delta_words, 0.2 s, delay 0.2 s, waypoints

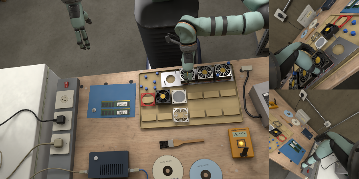R -291 655 496, 0 100 0, -3 0 -100, 81, tips 13 -10 103, 18 89 104, 3 90 105. L 28 964 471, 1 100 -2, -2 2 100, 60, tips 13 -3 104, 18 -75 105, 3 -76 106. Camera 1900, -18 90 39, 98 20 0

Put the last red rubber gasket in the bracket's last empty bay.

R right 0 tipaway 0 L left 98 up 32 near 50 tipleft 1 open 5t500501500i500499500m500499500
